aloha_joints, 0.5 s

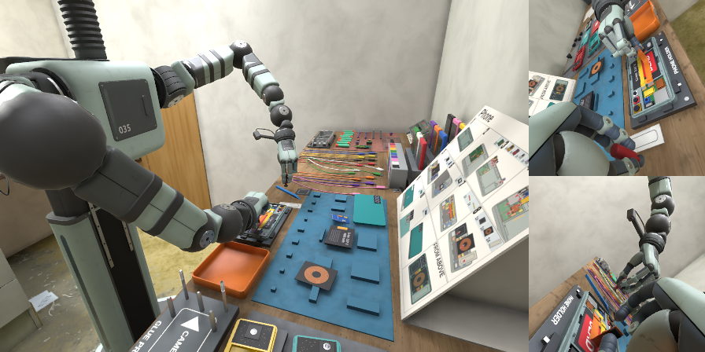R joints 91 28 37 103 -31 -11 -104, 412 38 34, 5 56 -83, 7 82 56, 8, tips 14 24 89, 15 54 89, 6 37 56, -8 35 49. L joints 125 54 26 114 14 -13 -99, 444 210 66, 1 -1 -100, -42 91 -2, 4, tips 12 -29 104, 21 -46 105, 5 -46 105, -9 -36 47. Torso joints 719. Base. Camera 614 -508 381, -29 88 -38, 95 29 -6
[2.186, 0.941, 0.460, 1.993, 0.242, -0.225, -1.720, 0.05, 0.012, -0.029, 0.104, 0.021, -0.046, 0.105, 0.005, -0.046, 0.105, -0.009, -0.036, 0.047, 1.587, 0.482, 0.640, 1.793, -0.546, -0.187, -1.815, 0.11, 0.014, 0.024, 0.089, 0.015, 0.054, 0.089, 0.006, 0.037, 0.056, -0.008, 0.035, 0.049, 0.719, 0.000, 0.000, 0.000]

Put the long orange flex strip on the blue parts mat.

[2.184, 0.940, 0.460, 1.993, 0.241, -0.223, -1.721, 0.00, 0.015, -0.041, 0.100, 0.018, -0.037, 0.102, 0.005, -0.042, 0.103, -0.009, -0.035, 0.048, 1.546, 0.497, 0.652, 1.767, -0.543, -0.209, -1.841, 0.03, 0.014, 0.028, 0.090, 0.015, 0.049, 0.092, 0.006, 0.037, 0.062, -0.008, 0.034, 0.055, 0.720, 0.000, 0.000, -0.001]
